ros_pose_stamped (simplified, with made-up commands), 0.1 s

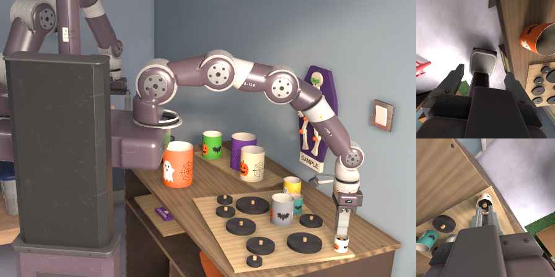R 84 -707 76, 0 0 -100, -100 -4 0, 14. L 414 21 274, 0 0 -100, 0 -100 0, 94. Base. Camera -1300 -417 807, 94 6 -33, 8 -100 3
right_pose: {position: {x: 0.0836, y: -0.7074, z: 0.0759}, orientation: {x: 0.720, y: -0.694, z: 0.001, w: 0.002}}
right_gripper: {position: 0.0145}
left_pose: {position: {x: 0.4136, y: 0.0213, z: 0.2741}, orientation: {x: -1.000, y: 0.000, z: 0.001, w: 0.001}}
left_gripper: {position: 0.0940}
base: {forward: 0.0000, left: 0.0000, turn_left: 0.000}

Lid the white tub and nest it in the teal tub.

right_pose: {position: {x: 0.0705, y: -0.6770, z: 0.0876}, orientation: {x: 0.711, y: -0.703, z: 0.000, w: 0.002}}
left_pose: {position: {x: 0.4135, y: 0.0215, z: 0.2741}, orientation: {x: -1.000, y: 0.000, z: 0.000, w: 0.000}}
